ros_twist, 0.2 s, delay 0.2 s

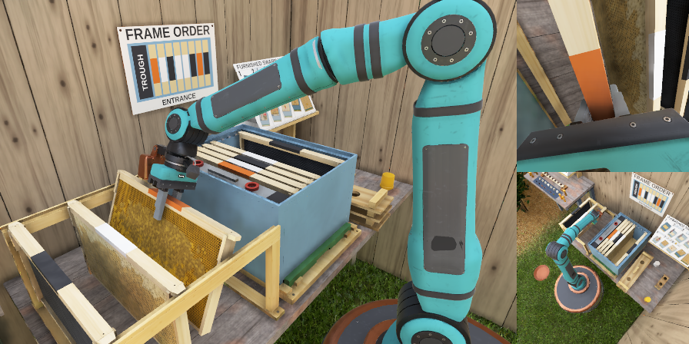R 671 202 268, 6 43 -90, 13 89 43, 27. Base. Camera 95 644 716, 50 -75 -44, -83 -55 -1

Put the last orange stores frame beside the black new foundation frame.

twist: {linear: {x: -0.003, y: -0.012, z: 0.033}, angular: {x: 0.00, y: 0.00, z: 0.00}}
gripper: {position: 0.016}
cmd_vel: {linear: {x: 0.000, y: 0.000}, angular: {z: 0.00}}
